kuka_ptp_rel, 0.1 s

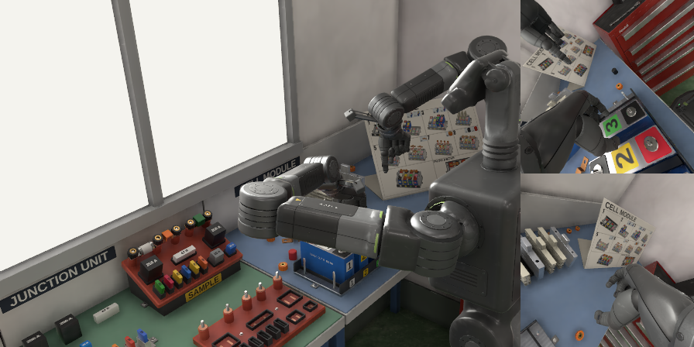R joints 136 34 -123 117 95 -99 139, 416 -225 1060, 0 1 -100, 35 -94 -1, 32, tips 15 15 124, 15 80 125, 6 44 74, -10 40 66, -22 39 59. L joints 100 29 -100 106 107 -46 -19, 392 -27 962, -2 -1 -100, 0 100 -1, 28, tips 15 -16 124, 15 -74 126, 6 -44 66, -10 -41 58, -22 -40 53. Torso joints 284. Base. Camera -412 1020 1724, 68 -61 -41, -69 -72 -8

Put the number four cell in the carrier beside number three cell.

R: PTP_REL {A1 -1.67, A2 -3.50, A3 0.61, A4 -4.76, A5 0.30, A6 -0.35, A7 -0.74}
R: GRIP(36.8)
L: PTP_REL {A1 1.08, A2 2.21, A3 1.63, A4 0.65, A5 2.03, A6 -2.37, A7 -1.19}
L: SET_thumb({thumb_x 0.4, thumb_y -3.2, thumb_z 1.1})
L: SET_middle({middle_x 0.0, middle_y 0.0, middle_z 1.9})
L: SET_ring({ring_x 0.1, ring_y 0.1, ring_z 2.1})
L: SET_little({little_x 0.7, little_y 0.0, little_z 1.9})
